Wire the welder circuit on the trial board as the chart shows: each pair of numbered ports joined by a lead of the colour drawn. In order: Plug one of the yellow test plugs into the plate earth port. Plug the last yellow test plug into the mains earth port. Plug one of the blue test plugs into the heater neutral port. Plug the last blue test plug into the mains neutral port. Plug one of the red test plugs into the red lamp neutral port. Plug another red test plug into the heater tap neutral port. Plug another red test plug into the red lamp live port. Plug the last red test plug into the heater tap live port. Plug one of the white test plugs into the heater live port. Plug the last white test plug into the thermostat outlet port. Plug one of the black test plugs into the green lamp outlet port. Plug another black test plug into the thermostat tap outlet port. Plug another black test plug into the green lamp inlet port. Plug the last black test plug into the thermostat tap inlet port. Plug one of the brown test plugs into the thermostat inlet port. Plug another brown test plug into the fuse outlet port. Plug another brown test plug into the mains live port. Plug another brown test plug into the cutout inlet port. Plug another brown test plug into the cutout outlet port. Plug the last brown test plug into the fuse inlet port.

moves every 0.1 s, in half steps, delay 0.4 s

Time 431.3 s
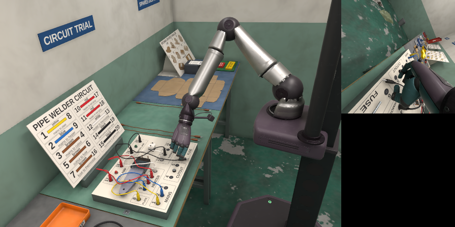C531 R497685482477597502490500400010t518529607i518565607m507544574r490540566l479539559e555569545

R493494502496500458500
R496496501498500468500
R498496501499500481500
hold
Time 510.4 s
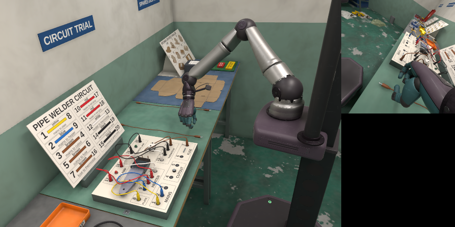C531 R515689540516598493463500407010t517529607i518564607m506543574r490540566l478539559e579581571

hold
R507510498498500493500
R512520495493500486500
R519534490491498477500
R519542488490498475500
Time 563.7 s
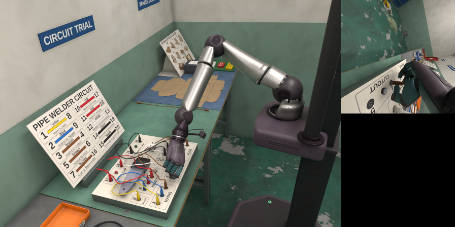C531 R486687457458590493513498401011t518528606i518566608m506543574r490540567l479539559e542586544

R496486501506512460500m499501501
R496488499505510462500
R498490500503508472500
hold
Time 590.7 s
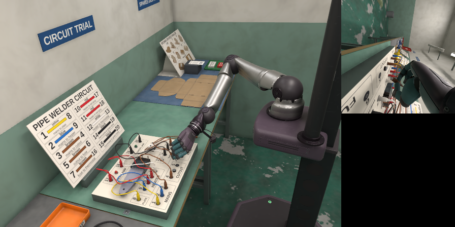C531 R486680475416554494500490401000t519535606i519555608m507544565r490542558l478541552e567618578

hold
R502502500
hold
hold
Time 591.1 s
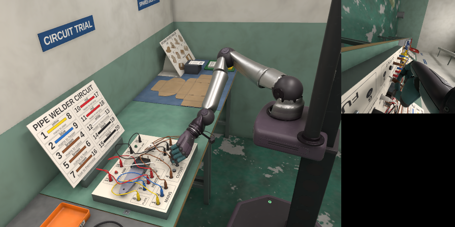C531 R485683475416555500500500400000t519535606i519555608m507545565r490542558l478541552e561611573

hold
hold
hold
R504498501
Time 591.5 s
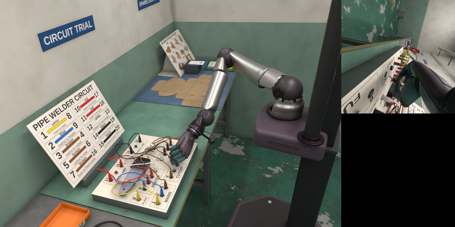C531 R485684475416555500500500400000t519535606i519555608m507545565r490542558l478541552e561612573

hold
R503498503
hold
hold
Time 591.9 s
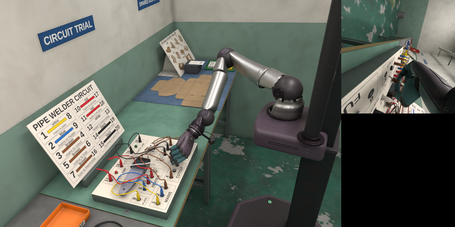C531 R485684475416555500500500400000t519535606i519555608m507545565r490542558l478541552e561612573

hold
R506502500
R508508500
R510510500
R508510500
R508506500
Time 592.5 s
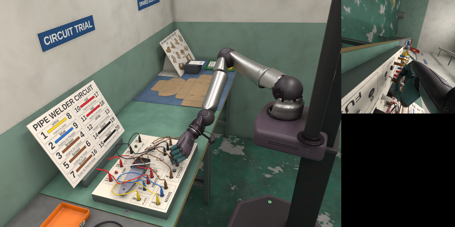C531 R485684475416555500500500400000t519535606i519555608m507545565r490542558l478541552e561612574

R508506500
R508504500
R508504500
R506504500
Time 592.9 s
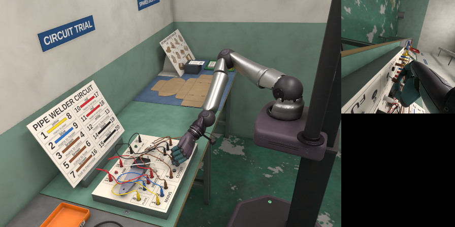C531 R487685475416555500500500400000t519535606i519555608m507545565r490542558l478541552e561614574

R506502500
R508502500
R510500500
R511500499m500500499
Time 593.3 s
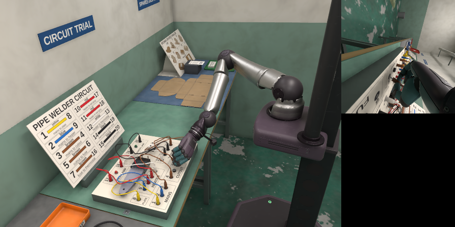C531 R488686475416555500500500400000t518535606i519556608m507545565r490542558l478541552e562615574

R513500499
R513500499t500505498
R513500499i501494497r500501499l500500499
R513500499t501506497m500500499r500501498
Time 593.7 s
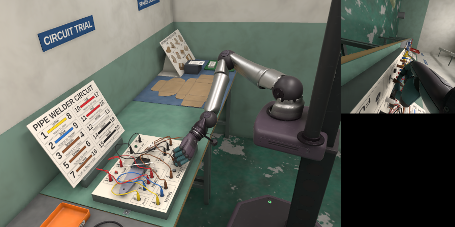C531 R489687475416555500500500400000t518535606i519556608m507545565r490542558l478541552e562615575

R513500499t501507497i501493496
R513502499t502508496i502492495
Rt501507497
R506502501t502508496
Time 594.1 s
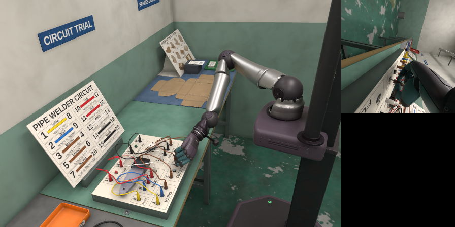C531 R490687475416555500500500400000t517535606i519556608m507545564r490543557l478541552e563615575

R501504504t501509496i501491495
R497504503500500492500
R496504501500500482500
R497504497501500471500t502509496
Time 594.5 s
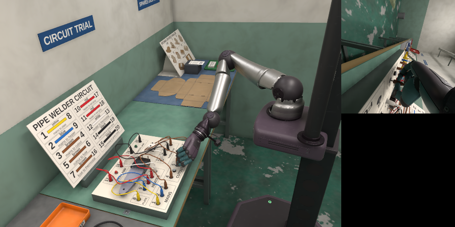C531 R492687475416555500500500400000t518535606i519556608m507545563r490543556l478541551e563615575

R499504498500502465500
R500502498501500463500
R502500500500500465500t502508496i502492495
R501498502500500475500i502491494
